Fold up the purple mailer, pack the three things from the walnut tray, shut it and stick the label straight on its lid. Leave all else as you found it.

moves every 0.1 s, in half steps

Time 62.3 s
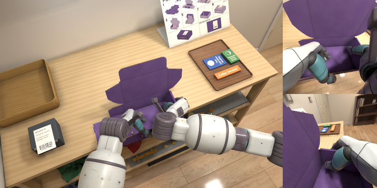C557 R525744391475576560594503534028t525538655i529584655m506589655e619709322 L493739361560580496538468413070t521489653i530397654m507399653e451701227

hold
hold
Ri501497500
hold
hold
Ri500498500
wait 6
R500502503502500501500t500508499i500490498m500492500
R503502502504502501500t500510499m500493500
R505502504506502499500m500496500
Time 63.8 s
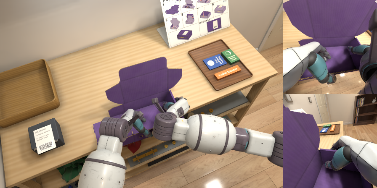C557 R525744391475575561594504534024t524540655i530582655m506585655e620710321 L493739361560580496538468413070t521489653i530397654m507399653e451701227

R503500502506502499500t500511499i499489498m500496500
R504500501504500501500m500498500
R504500501506500502500t501513498i499487497m500495500
R504500501506502502500i500487496
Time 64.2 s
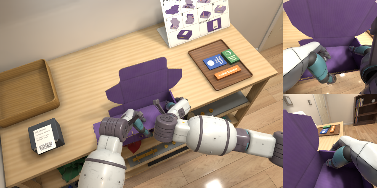C557 R526744391475572565594502533012t523546655i529576654m506580655e621710321 L493739361560580496538468413070t521489653i530397654m507399653e451701227

R504498501506502499500t502516496i500483495m500493500e500510487
R504498501506502499500i500485495m500497500
R506500502506502502500t503518495i500483495m500495500
R506498502506502502500t503518495i500483494e506508492
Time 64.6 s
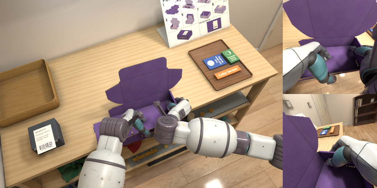C557 R527743392476569568595502532005t522548655i529572654m506575655e621712319 L493739361560580496538468413070t520489653i530397654m507399653e451701227

R508498503506502499500t500511497i501495499e502510487
R508498503506502499500t500514495i501497499m500498499
R508498503507502500500t502525490i500491496m500495497
R509500502507502500500t505536484i499484493m500492495
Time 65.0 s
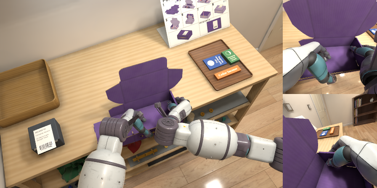C557 R528743392476567570595501532005t520547655i530572654m506573654e622713317 L493739361560580496538468413070t521489653i530397654m507400653e451701227

R508498503507502500500t506538483i499482492m500491496
R503496502 L501514498496500499500
R500494503m501492497
R497492500t507537484 L500514497
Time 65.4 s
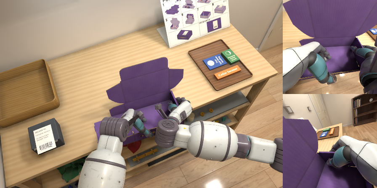C557 R528742391476565572595500531003t520548654i529572654m505572654e622713317 L494739361560580496537468413070t521489653i530397654m507401653e451701227

R497490500
R497492500
hold
hold
hold
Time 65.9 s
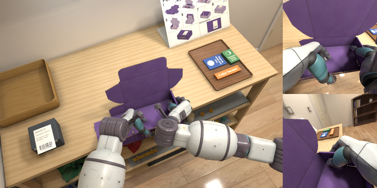C557 R528741392477565572595500531003t520549654i529572654m506573654e621713317 L493739361560580496537468413070t520489653i530397654m508401653e451700227

hold
R496498505500496500500 L502516497496496499500
R493498510500492500500 L504516498496492499500
R492498514500490500500t508536484i500481492 L504516498496488499500
R491498516502488501500e510504497 L507516498494486498500
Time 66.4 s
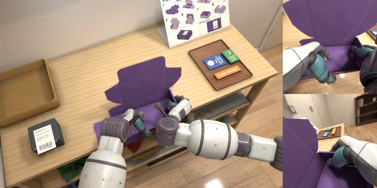C557 R527741393473565571594500535003t520549654i529572654m506573654e622713318 L493739362560580499541468415070t520489653i530397654m508400653e452701226

R490494513502488501500e509508492 L507518498494486498500
R493496510500490500500e507510490 L505518496496490499500
R495496506502494501500 L506518495496494499500
hold
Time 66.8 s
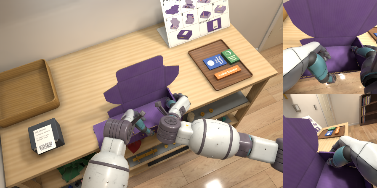C557 R525741395469565570591500541003t520549654i529572654m506573654e623714316 L494739362560580504547469417069t521488653i530397654m508399653e452702225

hold
R499504502t509534485i501482493 L504518495
R499512502t509531487i501484494m500492497
R502518501t508529488i500485494m500493497
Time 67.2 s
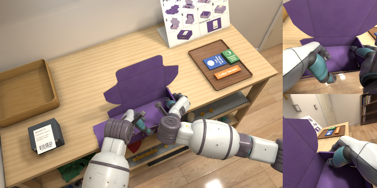C557 R525742396469564570591500541003t521549654i530572654m506573654e623714316 L494739362559580504547469418069t521487653i530397654m508399653e453702225

R502518501t507528489i499486495m500494497 Lm498498502
R502512501t507527490m500494498
R500508500500500500500t507526490i499487495m500495498 Lt500503500i500494500m498494502
Lt500514500i500486500m498485501
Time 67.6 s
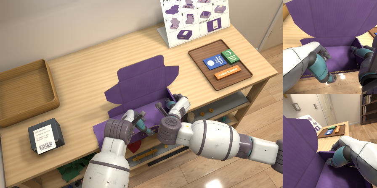C557 R525744396468565569591500541003t522549654i530573654m506573654e623715315 L494739362560580503547468418068t521487653i530397654m508398653e453702225

Rt506525491
Lt500501500i500502500m498495502
Lt500497500i500505500m497492503
Ri500487496 Lt500499500i500501500m497488503
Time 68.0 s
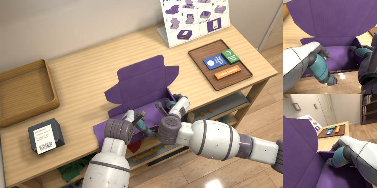C557 R525743396468565569591500541004t522549654i529573654m505573654e623715315 L494739362560580503547468418083t521496653i530389655m508396652e453703225

Rt507524491 Lt500506500i500493500m496482502
Lm496478502
L501516498i500496500m496476502
Lt500502500m496474502
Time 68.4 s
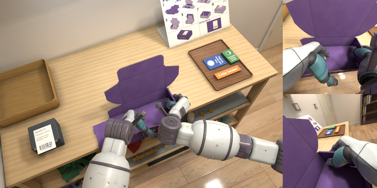C557 R525743396468565569591500541004t522549654i529573654m505573654e623715315 L495739362560580503547468418090t521500653i530384655m507395653e453702225

Lm496472501
R499510502 Lm496470500
R499512502 Lm496468500
R499514502 Lm496467499
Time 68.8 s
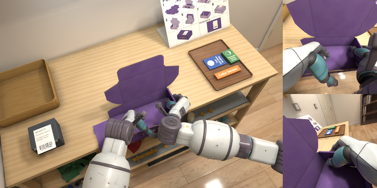C557 R525744396468565569591500541004t522549654i529573654m505573654e623715315 L495738361560580503548468418093t521501653i530383655m506392654e453702225

Lm496466498
R499510502 Lm495465497
R499502502t506523492m501496498 Lm495465497
Rt503511497i500494498m500498499 Lm495466497
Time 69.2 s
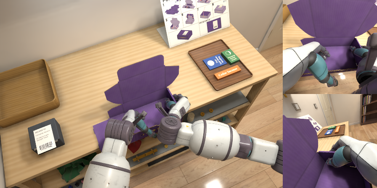C557 R525744396468565569591500541004t522549654i529573655m506573654e623715315 L495738361559580504548469418095t521501653i530383655m506387654e452702225

Rt500499500i500499500m500499500 Lm495466497
Ri500501500m499500500
Rm500501500 Lm495468496
Rt500500499i500501500 Lm495468496
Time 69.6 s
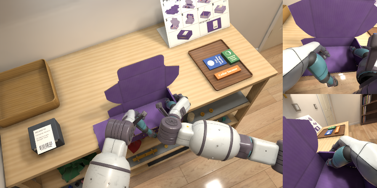C557 R525743395468565569591500541008t522546655i529575655m505574655e623715315 L495737361559581504548469418097t521501653i530383655m506385654e452702225

Rt500500499i500501499m500502499
Rt500496499i500505499m500506499 Lm494468496
Rt500489499i500510500m500509500
Rt499485498i500512500m500511501
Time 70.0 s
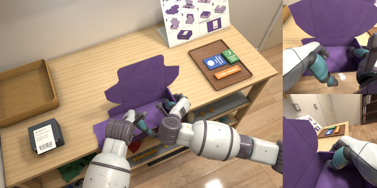C557 R525743395468564569591500541018t522541654i529579654m505580654e623715315 L495737361559581504548469418097t521501653i530383655m506384654e452702225

Rt499485497
R496506505i500503500
Ri500499501m501500500
Rt499499500i500497501m501498500
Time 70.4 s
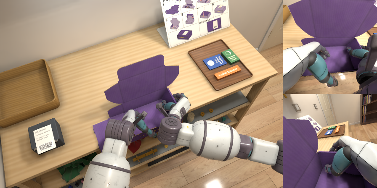C557 R525743395468564569591500541041t522526651i529587655m505587655e623715315 L495737361559581504548469418097t521501653i530383655m506384654e452702225

Rt499501501i500497500m500497500
Rt499503501i500497500m500497500
Rt499505501
Rt499506501
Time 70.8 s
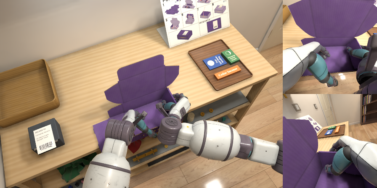C557 R525743395468564569591501542036t521527653i529584655m506584655e623715315 L495737361559581504548469418097t521501653i530383655m506384654e452702225

Rt500506501
Rt500505500 Lm493467496
Rt501504500 Lm493467495
Rt501504500
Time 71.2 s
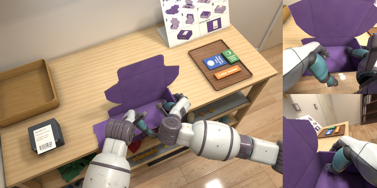C557 R525743395468564569591501542031t521532653i529583655m506584655e623715315 L495737361559581504548469418097t521501653i530383655m506384654e452702225

hold
hold
Rt500502499 Lm493473497
Lm493474497
